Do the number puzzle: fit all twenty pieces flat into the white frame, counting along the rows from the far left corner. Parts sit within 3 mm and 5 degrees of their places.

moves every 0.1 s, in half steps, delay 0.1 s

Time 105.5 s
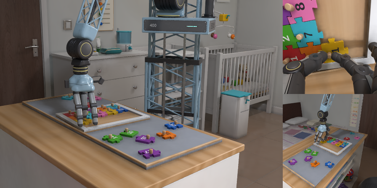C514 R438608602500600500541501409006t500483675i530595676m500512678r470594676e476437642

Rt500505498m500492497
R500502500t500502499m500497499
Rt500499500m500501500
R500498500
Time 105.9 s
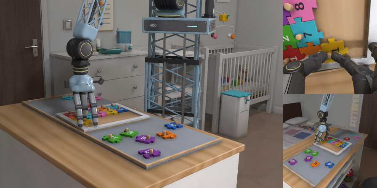C514 R438608601500600500541501409007t500482675i530595676m500513678r470594676e476437642

Rt500499500m500501500
R501496502t500499500m500501500
R501486502t500497500m500503500
R504474500500502500500t500494500i500510495m500507500r500510495
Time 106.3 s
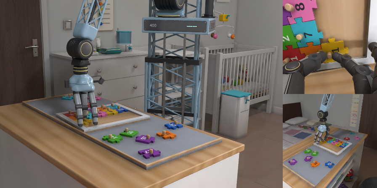C514 R438608602500600500541501409011t500481676i530595676m500515678r470594676e476437642

R518458499500508500500t500495500i500517491r500517491
R540448498500516500500t500497500i500517491r500517491
R569456496500526500500i500516489r500516490
R595476493502536499500i500514490r500514490
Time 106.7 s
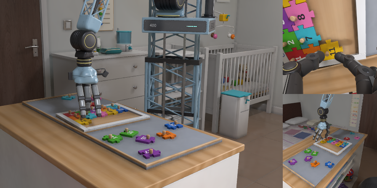C514 R443599601500600500533500406022t500476676i530611667m500521678r470611668e481429643

R612492492502542499500i500511492r500511491
R621498492500546500500e597482469
R624500492500546500500i500502498r500503497e602484470
R627500493500546500500e603488472
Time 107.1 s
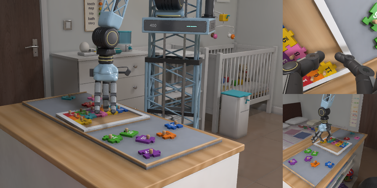C514 R467597600500600500502500400022t500476676i530623658m500522678r470623658e498423638

R624500492500546500500i500502498r500501499e602490477
R624500492502546499500i500504497e604492481
R622500493502546499500e607496486
R624500492500546500500i500502498e611496490
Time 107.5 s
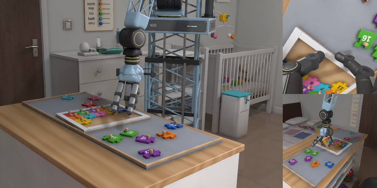C514 R493597598500600500468500405022t500476676i530623658m500522678r470624657e520421633

R624500492500548500500e613498494
R624500492499546498500e614502498
R618506494500544500500e611508502
R607512495500540500500e600514503
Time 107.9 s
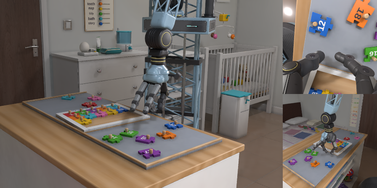C514 R519597597500600500438500422022t500476676i530625657m500522678r470624657e544420632

R584518494500532500500
R557524496500522500500
R529524498
R510518501499504498500
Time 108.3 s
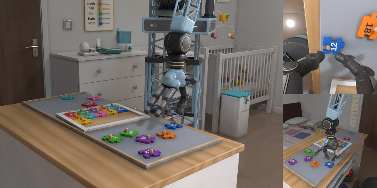C514 R535601596499600500422499437022t500476676i530625657m500522678r470624657e561424632

R502508499499500498500
R500502500
hold
hold
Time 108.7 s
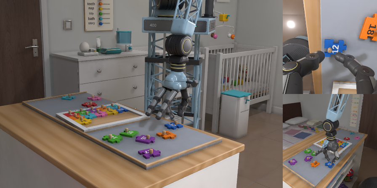C514 R536603596500600500422500437022t500476676i530625657m500522678r470624657e561426631

R498512501
R498524501
R500530500
R499526498t500501500m500498500
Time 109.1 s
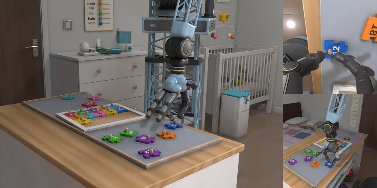C514 R535606596500600500422500437022t500476676i530625657m500522678r470624657e560428630

R500518500t500504500m500494500
R500512500
R500506500t500504500m500494499
Rt500504500m500494499
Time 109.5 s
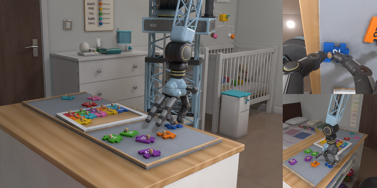C514 R535610596500600500422500437014t500479676i530625657m500517678r470624657e559431628

Rt500504500m500495500
Rt500504500m500496500
Rt500501499m500498499
Rt500504498i500496503m500494497r500497503
R498498501t500507497i500493506m500490495r500493506
